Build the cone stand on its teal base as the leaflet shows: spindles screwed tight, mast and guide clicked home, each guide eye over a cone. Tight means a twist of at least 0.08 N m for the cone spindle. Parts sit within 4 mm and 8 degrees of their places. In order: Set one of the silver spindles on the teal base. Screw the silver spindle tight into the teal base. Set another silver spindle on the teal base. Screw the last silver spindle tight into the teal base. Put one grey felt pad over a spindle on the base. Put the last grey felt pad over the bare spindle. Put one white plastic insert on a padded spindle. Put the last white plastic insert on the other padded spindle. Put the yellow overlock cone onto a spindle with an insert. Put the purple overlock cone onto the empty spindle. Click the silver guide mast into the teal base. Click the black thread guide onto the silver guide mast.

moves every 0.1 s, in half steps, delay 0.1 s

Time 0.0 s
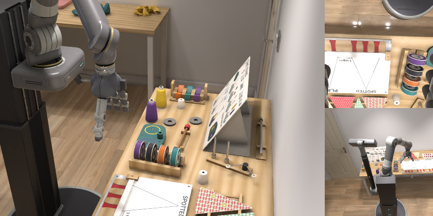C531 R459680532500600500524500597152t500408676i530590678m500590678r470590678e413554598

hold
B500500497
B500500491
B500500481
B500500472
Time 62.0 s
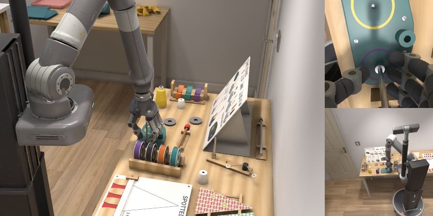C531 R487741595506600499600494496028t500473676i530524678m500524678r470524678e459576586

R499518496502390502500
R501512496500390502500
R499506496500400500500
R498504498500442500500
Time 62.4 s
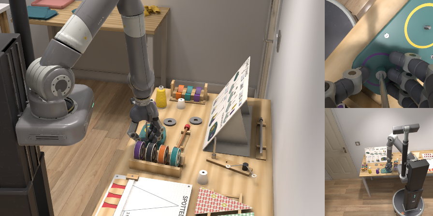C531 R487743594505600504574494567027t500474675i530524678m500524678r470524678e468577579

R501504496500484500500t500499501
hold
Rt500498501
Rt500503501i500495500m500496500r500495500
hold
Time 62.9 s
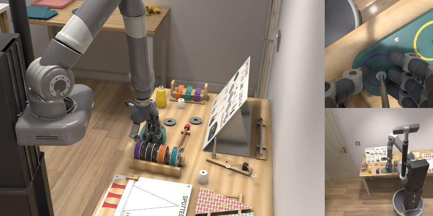C531 R487743594504600504572494569026t500475675i530524678m500524678r470524678e469577578

Rt500504500i500495500m500496500r500495500
Rt500505500i500495500m500501500r500495500
R500504500t500505500i500495500r500495500
Ri500495500r500495500
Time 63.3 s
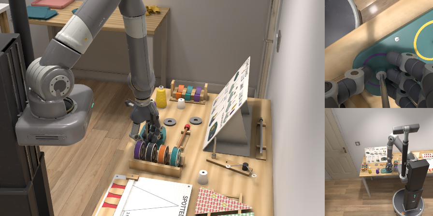C531 R487743594504600504572494569021t500479676i530517678m500523678r470517678e469577578

Rt500504500i500495500r500495500
Rt500504500i500495500r500495500
Rt500504500i500495500r500495500
Rt500504500i500495500r500495500
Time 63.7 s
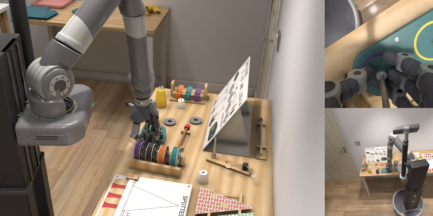C531 R487743594504600504572494569018t500483676i530512678m500524678r470512678e469577578

Rt500504500i500495500r500495500
Rt500504500
Rt500499500i500499500m500499500r500499500
Rt500510495i500495497m500493498r500495497
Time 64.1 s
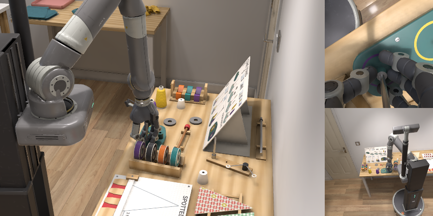C531 R487743594504600504572494569015t500486676i530507678m500524678r470507678e469577578

Rt500520490i500489495m500487496r500490495
Rt500527485i500486493m500484494r500486493
R502500500502512500500t500522489i500491496m500486495r500491496
R504500503500552500500t500522487i500495497m500483494r500495497
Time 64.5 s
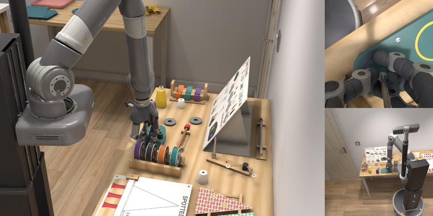C531 R486743594504600504573494568010t500490673i530496673m500524678r470497673e469577578

R505500505500594500500t500520488m500481494r500499499
R507500507500612498500t500521488i500498499m500479493r500498499
R509498506500614500500t500521489
R510498504500614500500r500499500
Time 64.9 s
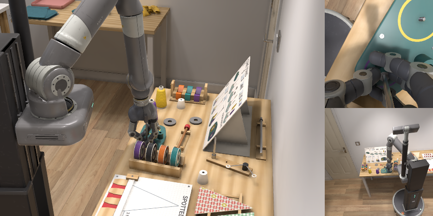C531 R486743595506600501600494508010t500491673i530493671m500525678r470494671e464578585

R512498502498616500500
R512498500498616500500
R514500502500604498500
R512500500500564498500r500499500
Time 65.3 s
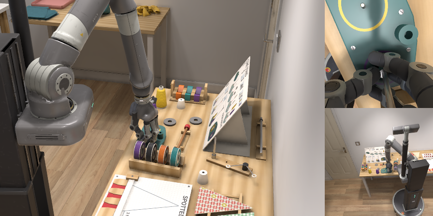C531 R487743596503600496566495425010t500491674i530493671m500524678r470493671e456580594

hold
Rm500478492
hold
R502500498500500500500
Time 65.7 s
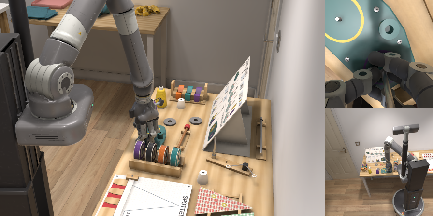C531 R487743596503600495560494420010t500491673i530493671m500524678r470492671e454580595

hold
R502500498i500499500
Rm500477492
R500500500500500500500
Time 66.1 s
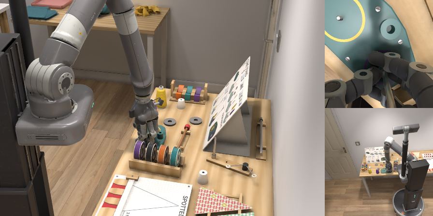C531 R486743596503600495561494421010t500492673i530492671m500525678r470492671e454580595

hold
hold
R502500498
R500500500500500500500t500519490m500475491
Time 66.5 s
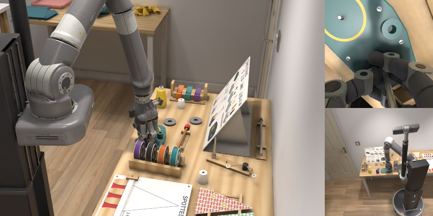C531 R486743596503600495562494422010t500492673i530492671m500526678r470492671e453580595

hold
hold
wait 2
Rt500510495m500487496
Rt500500499m500499500
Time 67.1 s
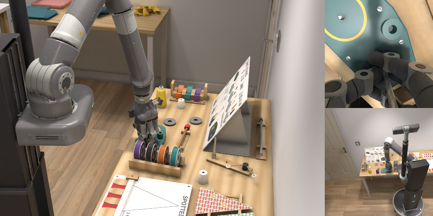C531 R486743596504600495562494422013t500491673i530492671m500527679r470493671e453580596

Rt500498500i500502500m500501500r500502500
Rt500497500i500503500m500502500r500503500
Rt500497500i500505501m500503500r500505501
Rt500491501i500516503m500507500r500515503
Rt500483502i500522505m500512500r500522505
Rt500480502i500523505m500510499r500523505
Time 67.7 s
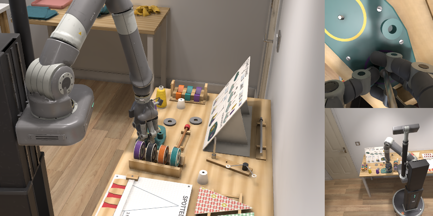C531 R486743596503600495562494422022t500487674i530501673m500532679r470502673e453580596

Rt500481502i500518504m500502499r500517504
Rt500484502m500496499r500510502
Rt500487502m500493500r500506501
Ri500503501m500492500
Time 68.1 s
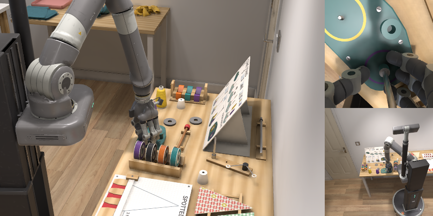C531 R486743596503600495562494421042t500471675i530522677m500536678r470522677e453580595

R502488498500506500500t500493502m500492500
R509460497500510500500t500495502m500493500
R511432496t500504500m500495500
R505412497t500508499
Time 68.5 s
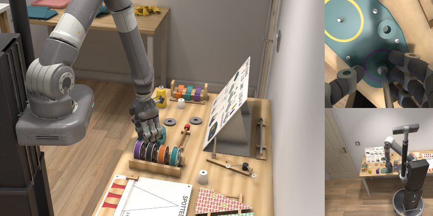C531 R488737596503600495558494419040t500464676i530524678m500527678r470524678e447574593

R500408498t500509499i500498500m500495500r500497500
R500418498
R513430496498498500500t500505500
R532434489498496500500t500504500
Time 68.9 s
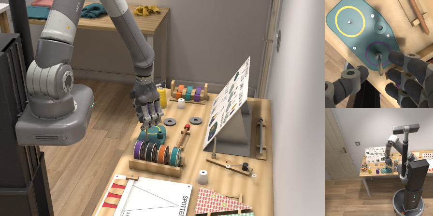C531 R489716595504600496559494419026t500473676i530522678m500522678r470522678e434564584

R553438482496494499500t500502500i500499500
R573444475496492497500t500504499i500497500m500497500r500498500
R583450473496492497500t500501500i500499500m500499500r500501500
R588456469496492497500t500504499i500498500m500498500r500499500
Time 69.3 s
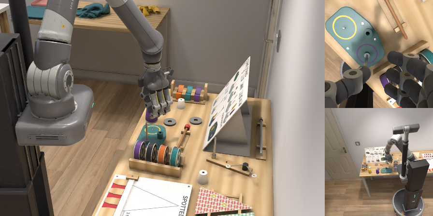C531 R501704591505600494562492422022t500476675i530521678m500520678r470521678e435561579

R592464468496490497500t500500501i500501500m500501500r500501500
R594470468496490497500
R594476468496490497500
R594482466496490497500m500501500
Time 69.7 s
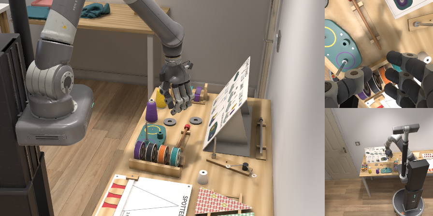C531 R522696584507599492567490427021t500476676i530521678m500521678r470521678e445563578

R596492467497490495500
R596504467497490495500
R590520470499492496500e563540512
R579538474499492496500
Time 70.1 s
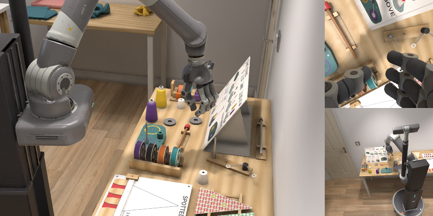C531 R543696576509599490573487433022t500476676i530521678m500521678r470521678e459571580

R560550479499494496500
R536552488
R517544495500498498500
R504532499
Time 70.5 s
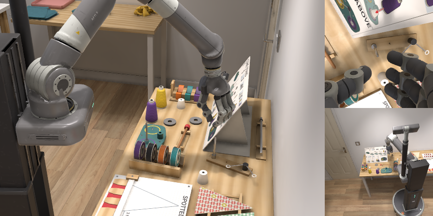C531 R555706572511599490575485435022t500476676i530521678m500521678r470521678e469579581

R500518500
hold
hold
R498500500
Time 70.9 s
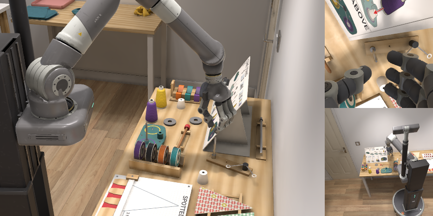C531 R555710572511599490575485436022t500476676i530521678m500521678r470521678e470580581

hold
R500516500
R500542498
R500560498
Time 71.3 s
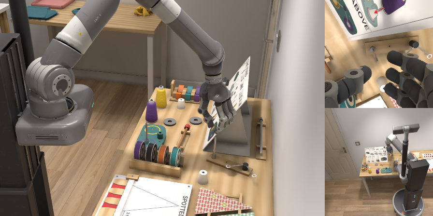C531 R555714572511599490575485436022t500476676i530521678m500521678r470521678e472582582

R500562500500500498500
R500554500
R500542498
R500526500
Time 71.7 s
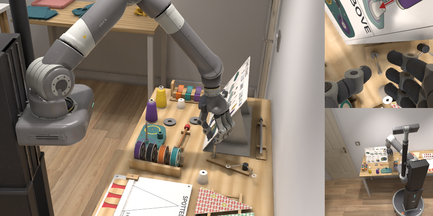C531 R555725572512599490575484436022t500476676i530521678m500521678r470521678e477588584

hold
hold
hold
Rt500506499i500495500m500495500r500496500
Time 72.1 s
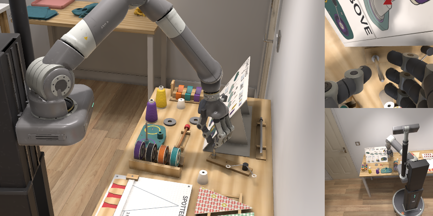C531 R555727572512599490575484436022t500476676i530521678m500521678r470521678e477589584

hold
Rt500506500
Rt500505500i500495500m500495500r500496500
Rt500504500i500495500m500495500r500496500
